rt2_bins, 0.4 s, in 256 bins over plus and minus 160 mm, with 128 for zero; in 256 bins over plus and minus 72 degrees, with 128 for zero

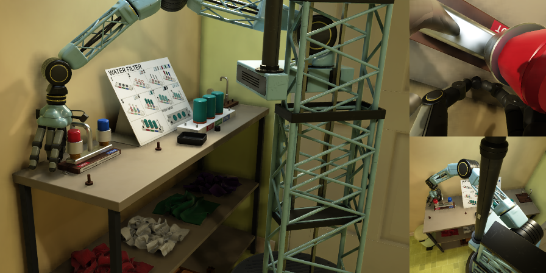R 90 870 877, -3 7 -100, -94 33 5, 19, tips 0 -25 176, 30 101 174, 0 17 178, -30 103 173. Camera -1373 762 1400, 92 -25 -30, -25 -97 3

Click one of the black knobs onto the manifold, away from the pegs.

0 126 128 143 129 126 129 249 128 128 128 128 128 128 128 128 128 128 125 129
